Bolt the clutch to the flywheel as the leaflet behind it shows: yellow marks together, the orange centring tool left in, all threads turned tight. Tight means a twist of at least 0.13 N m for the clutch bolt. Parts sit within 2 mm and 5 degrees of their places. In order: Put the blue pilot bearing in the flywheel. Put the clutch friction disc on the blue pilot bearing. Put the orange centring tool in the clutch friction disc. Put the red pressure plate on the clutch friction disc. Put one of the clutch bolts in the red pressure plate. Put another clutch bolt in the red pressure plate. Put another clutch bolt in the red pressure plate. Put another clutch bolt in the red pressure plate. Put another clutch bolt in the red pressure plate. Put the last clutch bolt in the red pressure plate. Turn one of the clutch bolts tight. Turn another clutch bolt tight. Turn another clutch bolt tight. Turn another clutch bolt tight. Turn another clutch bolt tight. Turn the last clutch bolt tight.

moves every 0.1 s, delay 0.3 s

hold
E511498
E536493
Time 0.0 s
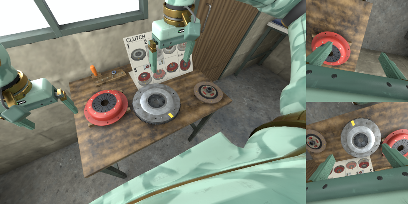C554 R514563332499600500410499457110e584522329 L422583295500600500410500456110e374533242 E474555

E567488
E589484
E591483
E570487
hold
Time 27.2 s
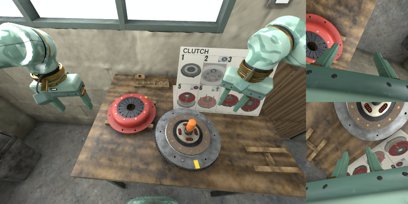C550 R559584318496600494422500563040e620534278 L436587316500600500400500509090e376528277 E500550

R436509526496532510500 L546524510501551499500
R438510526497531510500 L546524511501550499500
R443508524498529509500 L544523510501549499500
R450507522499525508500 L540521509501546500500
R461505518500520507500 L531518507501536500500
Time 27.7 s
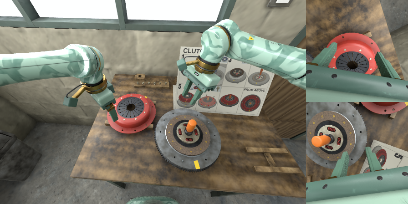C550 R527589332477597492466500594040e599544296 L459599322500600500445500583090e393539294 E500550

R470503513501515506500 L522516504501526499500
R483501508501509504500 L511509502501514499500
L503503500
hold
hold
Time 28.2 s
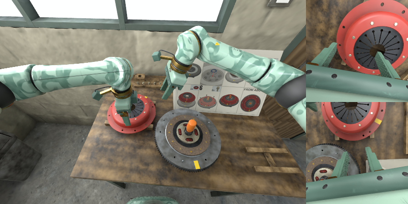C550 R509591340466594499498500600040e587551301 L473608325500600500499500600090e406548300 E500550

hold
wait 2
L499500500
hold
hold
L500499499
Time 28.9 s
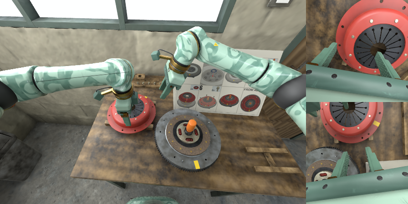C550 R509591340465594500498500600040e587552301 L473608325500600500499500600090e406549300 E500550

hold
L499506499
L498519499
L498527499
L499526499
L500518500
L500508500
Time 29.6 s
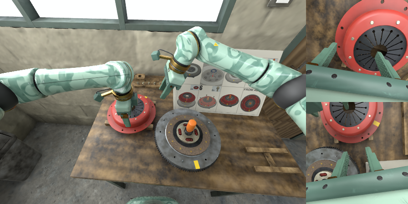C550 R509591340465594500498500600040e587552301 L472613325500600500499500600090e406553300 E500550

L500502499
hold
hold
L500499500500500500460
L500499500500500500460
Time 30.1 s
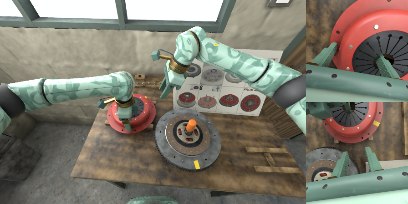C550 R509591340465594500498500600040e587552301 L472620325500600500499500600090e406556299 E500550

L500499500500500500460
L500499500500501500490
L500498500500501500490
L500496500500501500490
L498495500500505500500
L494494500500512500500
L491494500500519500500
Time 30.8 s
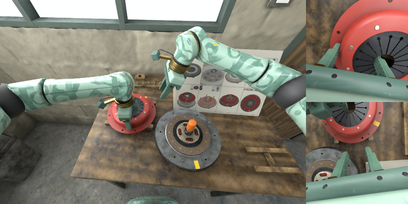C550 R509591340465594500498500600040e587552301 L472620325500600500498500600075e406556299 E500550

L490494501501521500500
L489494502501523500500
L488494503501524500500
L488494504501525500500
L487494506501526500500
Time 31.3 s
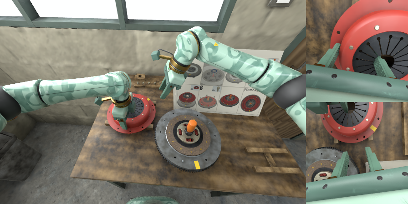C550 R509591340465594500498500600040e587552300 L467620326500600499529501596075e402557296 E500550

L487494508501527500500
L487494509501529500500
L488494510502530499500
L489494511502530499500
L491494513502530499500
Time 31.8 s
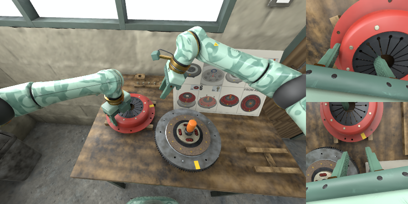C550 R509591340465594499498500600040e587552300 L461620329499600498567502575075e399558294 E500550

L492494514502530498500
L494494514502530498500
L495494514502529498500
L497494514501530499500
L499494514501529499500
